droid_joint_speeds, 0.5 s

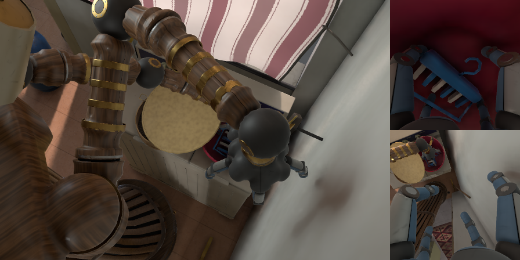R joints -52 113 58 131 59 93 -141, 443 -366 743, 11 -4 -99, -60 -80 -4, 81, tips 0 -66 181, 109 0 179, 0 35 181, -109 0 179. L joints -6 55 -89 43 -116 66 -9, 693 -111 30, 0 1 -100, 45 -89 -1, 170, tips 0 94 180, 98 0 181, 0 -95 179, -98 0 181. Torso joints 667. Camera 203 -456 1532, 22 31 -92, 81 -59 0

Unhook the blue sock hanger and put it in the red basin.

[-0.01, 0.00, -0.01, 0.01, -0.01, 0.00, 0.00, 0.66, 0.000, 0.007, -0.002, 0.000, 0.000, 0.000, 0.000, -0.005, -0.001, 0.000, 0.000, 0.000, 0.00, 0.00, 0.00, 0.00, 0.00, 0.00, 0.00, 0.14, 0.000, 0.000, 0.000, 0.012, 0.000, -0.001, 0.000, 0.000, 0.000, -0.012, 0.000, -0.002, 0.000]
